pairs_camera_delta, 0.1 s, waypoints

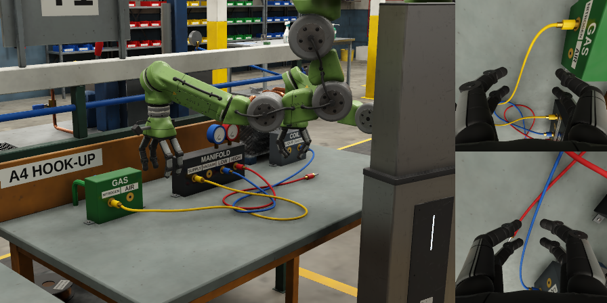R 226 7 2032, 0 98 22, -96 -6 28, 29, tips 18 -23 146, 18 22 146, -18 23 147, -18 -22 146. L -186 47 1648, 1 97 25, -70 -17 69, 79, tips 18 48 147, 18 -47 147, -18 -48 147, -18 48 147. Base. Camera 609, 0 -97 -25

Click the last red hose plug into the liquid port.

R: position x=+48 y=+13 z=+16 rotation rx=+1.0 ry=+21.9 rz=+5.0 grip=+1 thumb thumb_x=+0 thumb_y=+0 thumb_z=+1 index index_x=+0 index_y=+0 index_z=+1 middle middle_x=+0 middle_y=+1 middle_z=+0 ring ring_x=+0 ring_y=+0 ring_z=+0 | L: position x=+0 y=+0 z=+0 rotation rx=+0.1 ry=-0.3 rz=-0.1 grip=-1 thumb thumb_x=+0 thumb_y=+0 thumb_z=+0 index index_x=+0 index_y=+0 index_z=+0 middle middle_x=+0 middle_y=+0 middle_z=+0 ring ring_x=+0 ring_y=+0 ring_z=+0 | base forward=+0 left=+1 turn_left=+0.0
